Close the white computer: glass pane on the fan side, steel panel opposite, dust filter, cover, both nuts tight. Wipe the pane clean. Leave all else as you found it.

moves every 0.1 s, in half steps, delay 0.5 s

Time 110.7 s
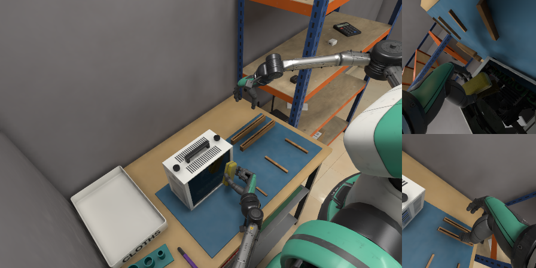C546 R532664454500600500434500575062t515508624i524585626m507585625r490541566l478539559e634614429 L514706397433499575429470436033t515479624i524431625m506430625r490457556l478458551e500676271

L536514542468480443500e518496576
L526516545468480443500
L512520547470480444500
L504522548470480444500
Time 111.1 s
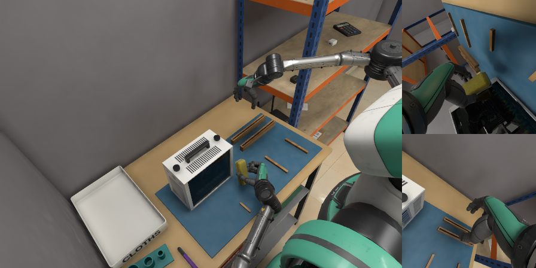C546 R532664454500600500434501575062t515508624i524585626m507585625r490541566l478539559e634614429 L527709402431537562429482432033t515479624i524431625m506430625r490457556l478458551e503679283

L497522548470480447500
L493520545473482449500
L493522535479486459500
L495522526485490471500
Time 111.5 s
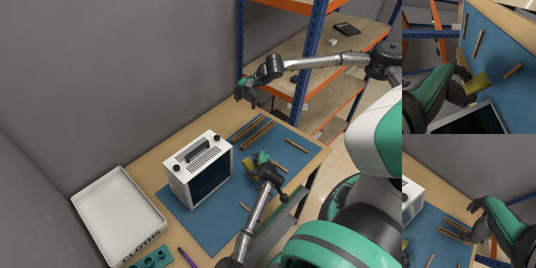C546 R532664454500600500434500575062t515508624i524585626m507585625r490541566l478539559e634614429 L535714409445574540435493424033t515479624i524431625m506430625r490457556l478458551e507679298

L496528515492494484500
L498532506498498493500
L500530500500500497500
L500522500t501487498i499506499m500507498
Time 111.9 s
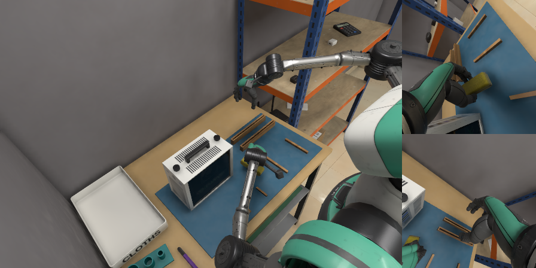C546 R532664454500600500434500575062t515508624i524585626m507585625r490541566l478539559e634614429 L536720418474595516445499417033t515479624i524431625m506430625r490457556l478458551e511676311

Lt500496499i500502499m500502499
Lt500501500i500499500m500499500
Lt500501500i500499500m500499500
Lt500501500i500498500m500498500
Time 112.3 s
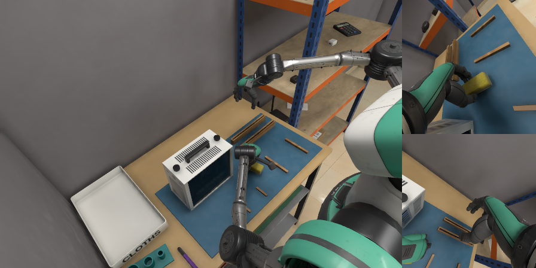C546 R532664454500600500434501575062t515508624i524585626m507585625r490541566l478539559e634614429 L535726422487599508449500414033t515479624i524431625m506430625r490457556l478458551e514674316

Lt500501500i500498500m500498500
Lt500504500i500493500m500494500r500501501l500501501
Lt500510500i500487500m500488500r500500503l500500503
Lt500512500i500486500m500487500r500501504l500501504
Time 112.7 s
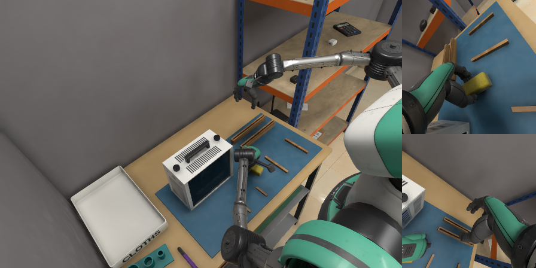C546 R532664454500600500434501575062t515508624i524585626m507585625r490541566l478539559e634614429 L535728422488599508448500414036t515481624i524430625m506429625r490457556l478458551e515675316

Lt500507500i500491500m500492500l501503504
Lr500503504l501502504
Lr500502504l501501503
Lt500499500l500500502
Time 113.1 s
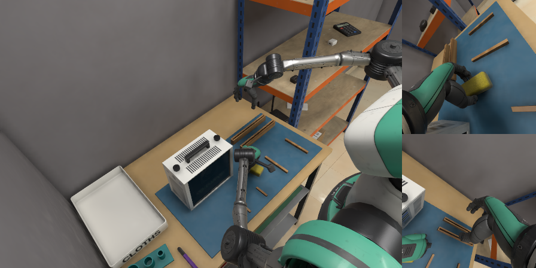C546 R532664454500600500434501575062t515508624i524585626m507585625r490541566l478539559e634614429 L535728422488599508448500414041t515483624i524427625m506426625r490457556l478458551e515675316

Lr500500502l500500502
Lr500500502
hold
hold
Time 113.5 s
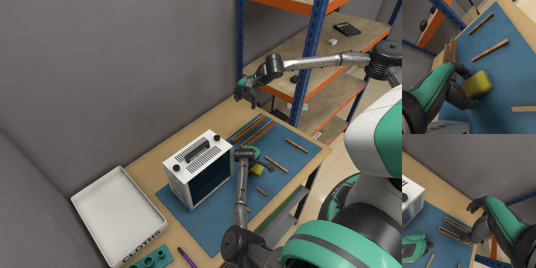C546 R532664454500600500434501575062t515508624i524585626m507585625r490541566l478539559e634614429 L535728422488599508448500414066t515494624i524413626m506413625r490458561l479461556e515675316

L502478497
L505454494500498500500
L508438483500494497500
L510440470498488496500
L511450453498480496500
